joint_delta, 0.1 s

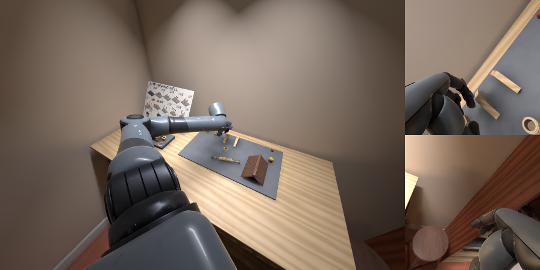R joints 38 75 -10 126 69 -93 48, 540 -275 1139, 0 0 -100, 100 0 0, 96, tips 17 -13 122, 29 106 123, 6 107 125, -18 107 121. L joints -6 80 -7 101 49 -55 38, 521 570 886, -8 13 -99, -94 -33 4, 10, tips 17 -27 108, 26 -65 109, 6 -44 74, -13 -41 66. Torso joints 633. Base. Head 60 39. Camera 93 74 1399, 39 67 -63, 87 -50 0

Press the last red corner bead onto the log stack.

R499500500499500500500500 L637445406465494488461499t501501501i500501500m500500500r500500500 B500500500
